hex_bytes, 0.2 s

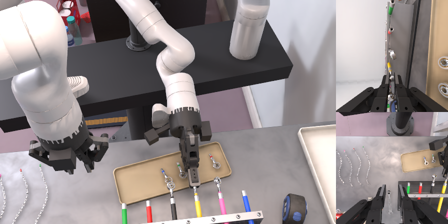R -169 594 299, 0 100 1, 99 0 11, 27. L 50 712 329, 12 14 -98, -5 99 13, 8. Camera 1609, -1 82 57, 100 1 0

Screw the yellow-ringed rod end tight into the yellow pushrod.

800800800800800800AF48018018008127F3852B61
